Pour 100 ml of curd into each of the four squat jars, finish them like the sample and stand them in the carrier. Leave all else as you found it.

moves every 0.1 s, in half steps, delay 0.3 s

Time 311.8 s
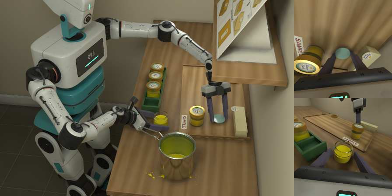C538 R519827609577550539545501411092e432765522 L585827613514593465593500537061e524750690

hold
hold
hold
hold
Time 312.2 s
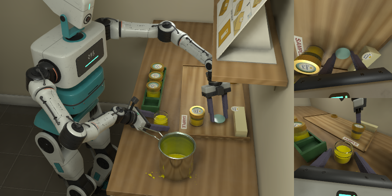C538 R519827609577550539545501411082e432766522 L585827613514593465593500537061e524751689

hold
hold
hold
hold
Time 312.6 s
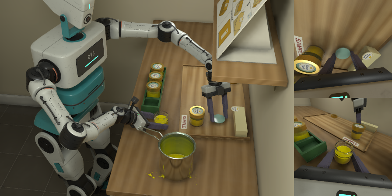C538 R519827609577550539545500411067e432766522 L585827613514593465593500537061e524751689

hold
hold
L497482500
L493458499
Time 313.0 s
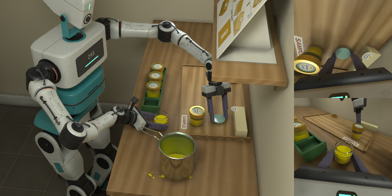C538 R519827609577550539545500411067e432766522 L585827613514593465593500537061e524751689

L483430497500502500500
L469412498
L450414497500504500500e495448537
L435430493500506500500e494452535
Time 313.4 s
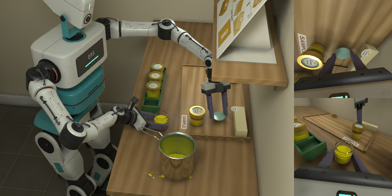C538 R519827609577550539545500411067e432766522 L583818613514593465593500537061e524746692

L416460492501506501500
L401486490500508503500
L395496491499508501500
L392496491499508501500e492482528
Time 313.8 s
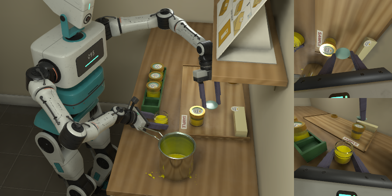C538 R519827609577550539545500411067e432766522 L569803611513593465594499534061e523737700

L391496489501508501500
L392496488501510501500
L394496489500510503500
L395496491500508503500
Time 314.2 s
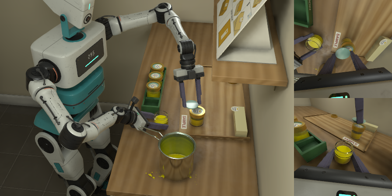C538 R519827609577550539545500411067e432766522 L542802609511593464596499528061e521733707

L402500492500508500500e498486490
L416506492500508500500e500486486
L450522494500504503500
L483532497
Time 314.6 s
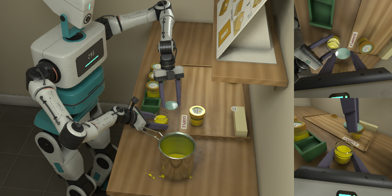C538 R519827609577550539545500411067e432766522 L520802607509593463598499522061e521731706

L497524500
hold
hold
hold
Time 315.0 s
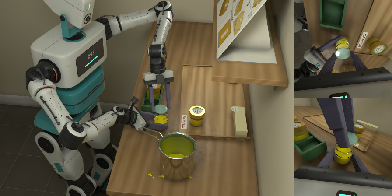C538 R519827609577550539545500411067e432765522 L516807606507593463598500521061e521732705

hold
hold
hold
L503510500
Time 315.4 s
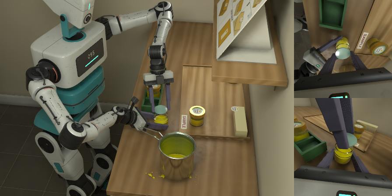C538 R519827609577550539545500411067e432765522 L516806606507593463598500521061e521732705

L501522501
L500526500
L500522500
L500518500
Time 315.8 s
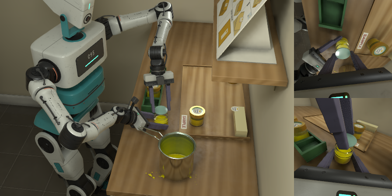C538 R519827609577550539545500411067e432765522 L516809607508593463598500521061e521733705

L500516500500500500515
hold
hold
hold
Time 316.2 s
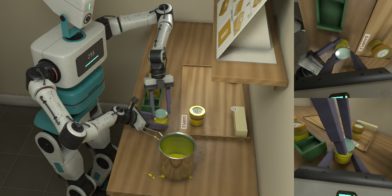C538 R519827609577550539545501411067e432765522 L516813606508593463598500520061e522735704

L501504501
hold
hold
hold
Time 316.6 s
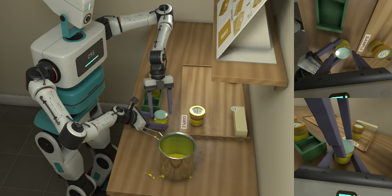C538 R519827609577550539545500411067e432766522 L516814607507593463598500521076e522735704

hold
hold
hold
L504484501501500499460
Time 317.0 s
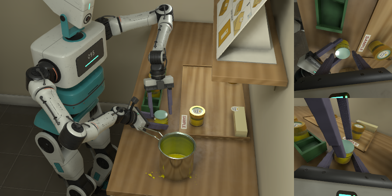C538 R519827609577550539545500411067e432766522 L516813607507593463598500521076e522735704

L514468503501500496460
L544460509505502489460
L577462516511504483463e494472500
L597472521515506479500e496476496
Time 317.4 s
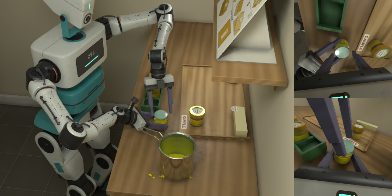C538 R519827609577550539545500411067e432766522 L517810607509593464598499521063e522734705

L604480522515506476500e497482494
L606484522514506474500e498488490
L606484522515506473500e498488490
L605486524517506474500e500490486
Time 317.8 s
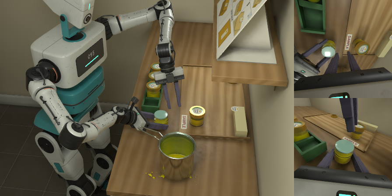C538 R519827609577550539545500411067e432766522 L537803611522594472597482516027e521729704

L605484521514506474500e500492486
L605490521514506474500
L605496521515506473500
L602514521514504474500
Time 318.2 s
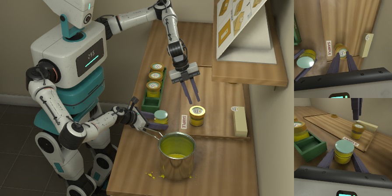C538 R519827609577550539545500411067e432766522 L561800616538590481592462508026e521727701

L597530521512504476500
L588544518514506477500
L579550516511506480500e508526472
L561544512507504484500e505520477
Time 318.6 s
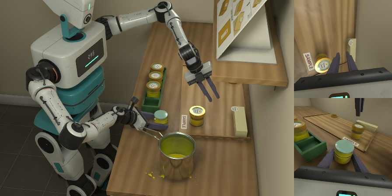C538 R519827609577550539545500411067e432766522 L583803621554583489584446499026e522730697

L540528508505502489500e504520484
L518514501
L506506500
hold
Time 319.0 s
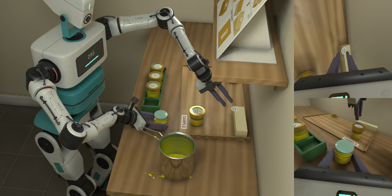C538 R519827609577550539545500411067e432766522 L597811624563577493577436492026e523735692

hold
hold
hold
hold
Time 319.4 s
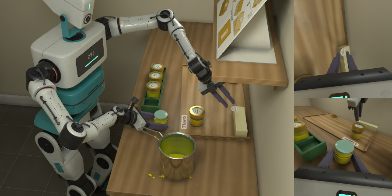C538 R519827609577550539545500411067e432766522 L598812624564577493576436492026e523736692

hold
hold
hold
L507510498
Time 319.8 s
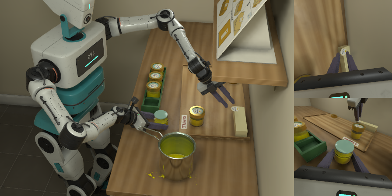C538 R519827609577550539545500411067e432766522 L598812624564577493576436492026e523736692

L516520498
L520524497
L521524495
L517522497
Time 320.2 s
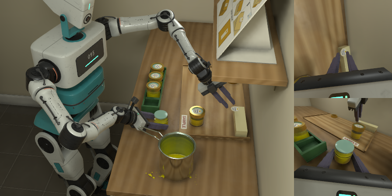C538 R519827609577550539545500411067e432766522 L600814624563577493577436492026e523738691

L513516498
L507508498
hold
L503492500
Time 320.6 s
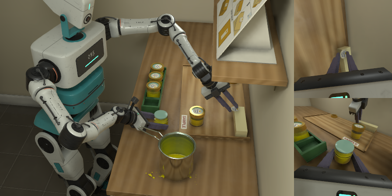C538 R519827609577550539545500411067e432766522 L604819623563577493577436492026e524741688

L503484500
L504478501
L506474500
L507480498
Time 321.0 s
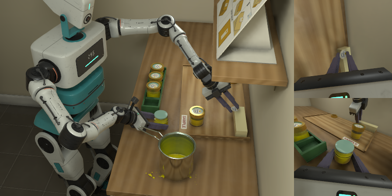C538 R519827609577550539545500411067e432766522 L604817623564577493576436492026e524741688

L510482498
L513484498
L513486498
L507490498
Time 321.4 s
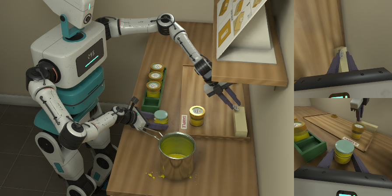C538 R519827609577550539545500411067e432766522 L606812623564577493576436492026e524739688

L503496500
hold
L500500500499500499474
hold
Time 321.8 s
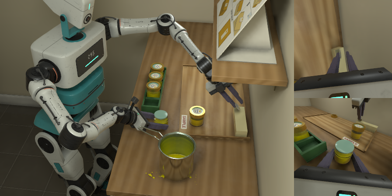C538 R519827609577550539545500411067e432766522 L608811622564577493576436492026e523739687

hold
hold
hold
hold
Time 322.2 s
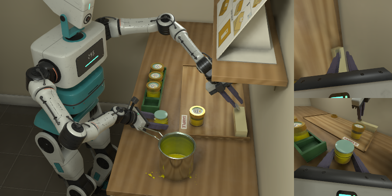C538 R519827609577550539545500411067e432766522 L608811622564576493576436492023e523739687

hold
hold
L494482500
L483466500500502500500e497470511
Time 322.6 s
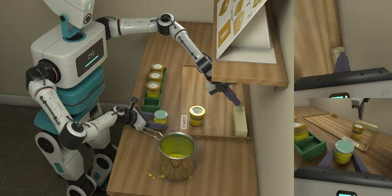C538 R519827609577550539545500411067e432766522 L608811622564576493576436492000e523739687

L450466494500510500500
L416476489501518499500
L401480488500522497500
L395482485499526499500
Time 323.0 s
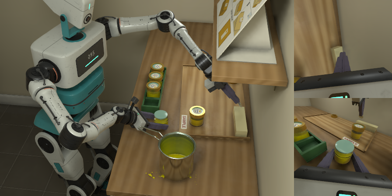C538 R519827609577550539545500411067e432766522 L600805621564576489575435488000e523734691

L394484484500526500500
L392486482500526500500e489482537
L392490482499526499500e489482531
L391492484499526499500
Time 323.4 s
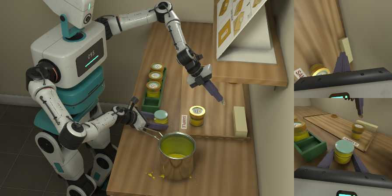C538 R519827609577550539545500411067e432766522 L580801619563575478571434476000e521729703

L391496484500526500500
L391500484500526500500
L391504484499526499500
L391506484499526499500e499496499
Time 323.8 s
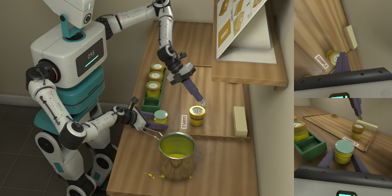C538 R519827609577550539545500411067e432766522 L555799615558574466564432463000e519727710

L391510484499526499500e501496487
L394512484499524499500
L412520487500520500500
L438526490500516500500
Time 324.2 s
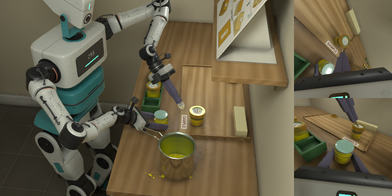C538 R519827609577550539545500411067e432766522 L531800611552572454554431452000e519726710

L467528494
L490528499500502500521
L500518500
hold
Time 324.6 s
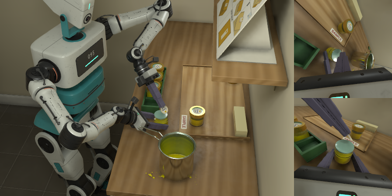C538 R519827609577550539545500411067e432766522 L516806609547572448548430447000e521730705

hold
hold
hold
L500500500501500501500
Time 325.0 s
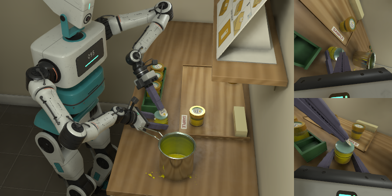C538 R519827609577550539545500411067e432766522 L517807609547572448548430447021e521731704

L501500501506500506500
L501502501511500508500
L500504500517502514500
L499506499522500521500e491460480
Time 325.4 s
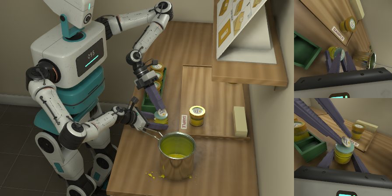C538 R519827609577550539545500411067e432766522 L517807609545574450549432445021e521730704

L500506500524500524500
L499506501527500524500
L497506503527500524500
L497508503526500525500
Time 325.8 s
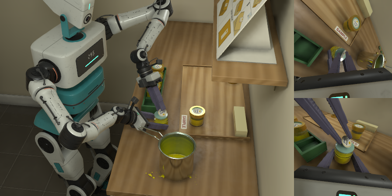C538 R519827609577550539545500411067e432766522 L517809609532588464558452435021e519723700

L497510503524500524500
L494508503524500521500
L496506504520500517500
L497504503513500512500
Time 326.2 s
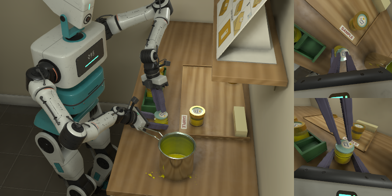C538 R519827609577550539545500411067e432766522 L516810610515597483565477427021e519721693

L499502501507500507500
hold
hold
hold
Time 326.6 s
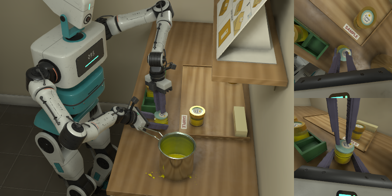C538 R519827609577550539545500411067e432766522 L516811610507599492566489426021e520723687

L504502504
L509502508
L510500510
L510500510
